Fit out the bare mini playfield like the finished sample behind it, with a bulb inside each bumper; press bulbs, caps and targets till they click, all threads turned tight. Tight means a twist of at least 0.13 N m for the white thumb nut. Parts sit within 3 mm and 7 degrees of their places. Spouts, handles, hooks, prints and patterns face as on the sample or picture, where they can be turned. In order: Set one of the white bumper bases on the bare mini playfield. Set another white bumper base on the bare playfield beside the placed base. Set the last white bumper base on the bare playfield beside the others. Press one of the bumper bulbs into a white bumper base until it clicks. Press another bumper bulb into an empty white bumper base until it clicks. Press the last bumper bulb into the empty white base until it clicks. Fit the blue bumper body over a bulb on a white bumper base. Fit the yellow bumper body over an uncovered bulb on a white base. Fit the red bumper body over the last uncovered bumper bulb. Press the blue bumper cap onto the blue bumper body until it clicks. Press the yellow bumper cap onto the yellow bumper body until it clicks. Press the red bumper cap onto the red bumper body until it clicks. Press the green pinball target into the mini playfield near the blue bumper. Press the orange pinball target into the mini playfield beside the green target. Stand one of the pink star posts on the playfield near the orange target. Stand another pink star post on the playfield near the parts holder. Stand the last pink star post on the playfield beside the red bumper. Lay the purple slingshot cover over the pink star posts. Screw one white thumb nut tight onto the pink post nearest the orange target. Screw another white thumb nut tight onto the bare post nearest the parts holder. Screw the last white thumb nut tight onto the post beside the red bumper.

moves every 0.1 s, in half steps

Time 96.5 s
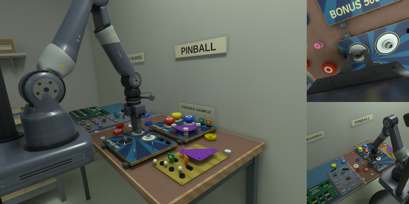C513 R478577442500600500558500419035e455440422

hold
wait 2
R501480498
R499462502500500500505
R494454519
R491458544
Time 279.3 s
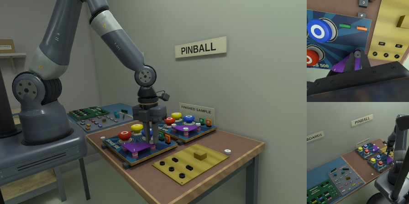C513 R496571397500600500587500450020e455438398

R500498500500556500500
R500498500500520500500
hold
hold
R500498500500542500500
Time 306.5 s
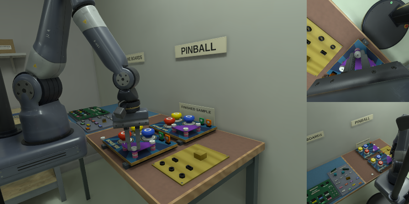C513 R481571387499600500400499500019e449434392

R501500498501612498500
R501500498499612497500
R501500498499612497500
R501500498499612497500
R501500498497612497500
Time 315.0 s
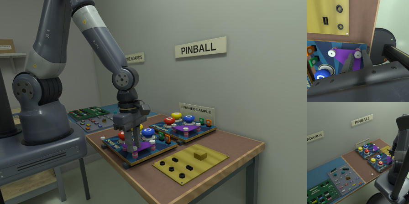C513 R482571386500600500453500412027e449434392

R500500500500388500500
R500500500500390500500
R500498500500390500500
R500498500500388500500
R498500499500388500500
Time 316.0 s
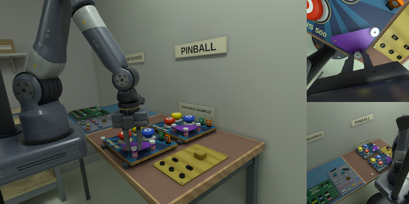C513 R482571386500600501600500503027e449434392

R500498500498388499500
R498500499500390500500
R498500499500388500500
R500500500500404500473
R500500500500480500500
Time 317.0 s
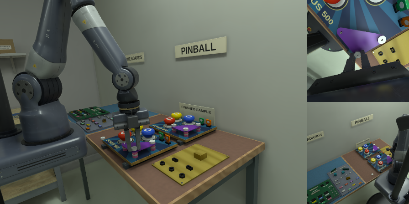C513 R481571386500600500596500530019e449434392

R500500500500610500500
R502500501500610500500
R502500501500614500500
R502500501500614500500
R502500501500612500500
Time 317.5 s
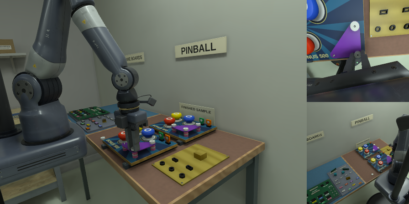C513 R481571386500600500566500425019e449434392

R502500501500610500500
R502500501502610501500
R502500501502612501500
R503500499503612499500
R503500499503612499500
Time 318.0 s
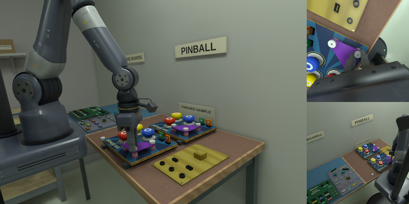C513 R481571387500600499479499402019e449434392

R503500499503612499500
R503500499501610498500
R503500499501612498500
R501500498501614498500
R501500498501612498500
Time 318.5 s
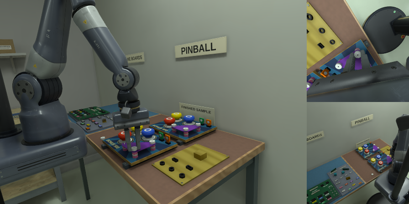C513 R481571387499600500405499469019e449434392

R501500498501610498500
R501500498499612497500
R501500498499612497500
R501500498499612497500
R501500498499610497500
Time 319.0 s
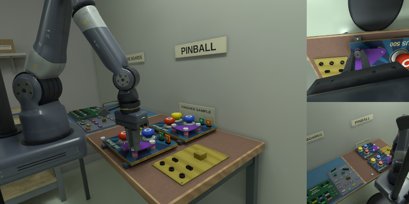C513 R482571387499600501433499574019e449434392

R499500497498612499500
R499500497498606499500
R498500499498566499500
R498500499498522499500
hold
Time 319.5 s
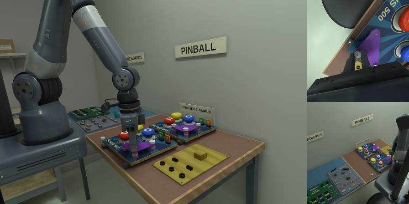C513 R482571386500600501498499600019e449434391

hold
R498500499498454499510
R498500499496408498508
R500500500496388498500
R500498500498386499500
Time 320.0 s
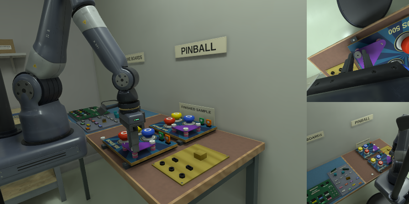C513 R481571387500600500447500585027e449434392

R500498500500388500500
R500500500500388500500
R501500498500388500500
R500500500500388500500
R500498500502390501500
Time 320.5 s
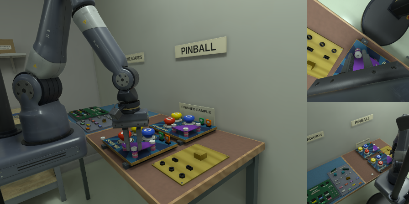C513 R482571386500600500400500496027e449434392

R500498500502390501500
R500500500500388500500
R498500499500386500500
R498500499500388500500
R500498500500388500500
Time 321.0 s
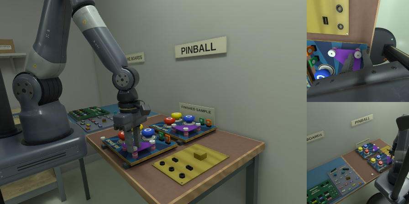C513 R482571386500600500454500411027e449434392

R500500500500390500500
R500500500500390500500
R500500500500390500500
R500498500500388500500
R498498499500388500500
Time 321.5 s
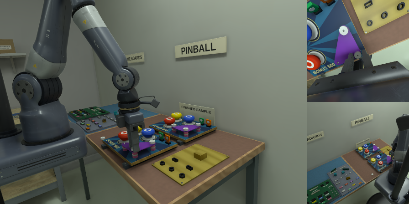C513 R482571386500600500553500415027e449434392

R498500499500390500500
R500500500500388500500
R500500500500388500500
R500500500500388500500
R500500500500388500500
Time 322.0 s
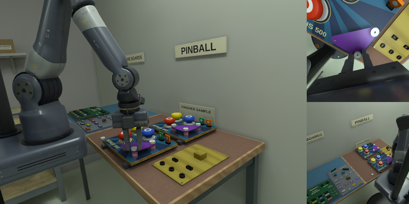C513 R482571386500600500600500504027e449434392

R500498500500390500500
R498498499500390500500
R498500499500388500500
R500500500500404500473
R500500500500480500500
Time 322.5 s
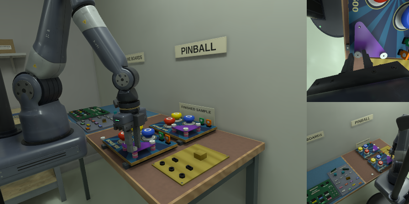C513 R482571386500600500551500586023e449434392

R500500500500562500500
R500500500500604500500
R500500500500610500500
R500500500500610500500
R500500500500610500500
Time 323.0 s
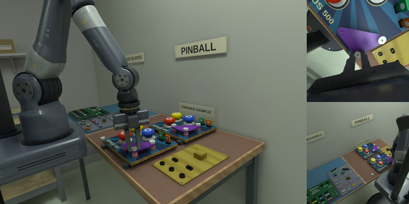C513 R481571386500600500598500522019e449434392

R500500500500612500500
R502500501500612500500
R502500501500610500500
R502500501500610500500
R502500501500608500500
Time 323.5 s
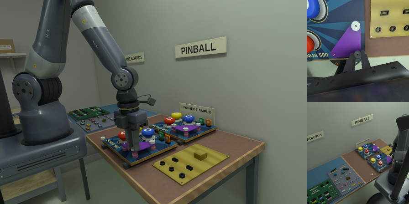C513 R481571386501600500568500427019e448434392

R502500501500610500500
R502500501502610501500
R503500499502610501500
R503500499502610501500
R503500499503608499500
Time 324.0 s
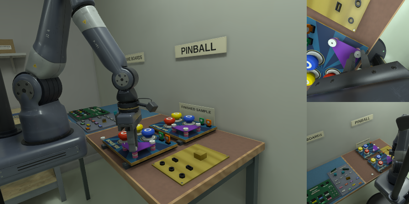C513 R481571387500600499483499401019e449434392

R503500499503610499500
R503500499503610499500
R503500499501612498500
R503500499501612498500
R501500498501610498500
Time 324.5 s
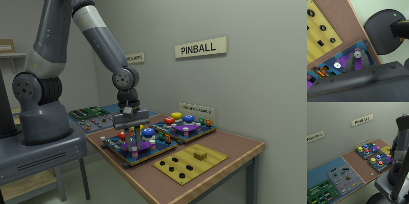C513 R481571387500600500404500473019e449434392

R501500498501604498500
R501500498501568498500
hold
hold
hold
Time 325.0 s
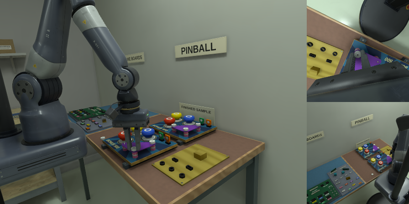C513 R481571387500600501402500522019e449434392

R501500498498502499510
R501500498498502499508
hold
hold
hold
hold
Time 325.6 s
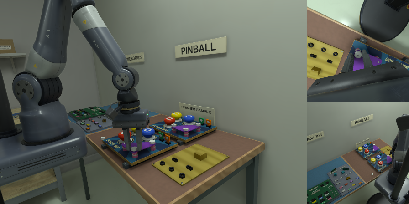C513 R482571386500600500403500523027e449434392

R498500499500456500500
R498500499500414500500
R500498500500398500500
R500498500500398500500
R500500500500396500500
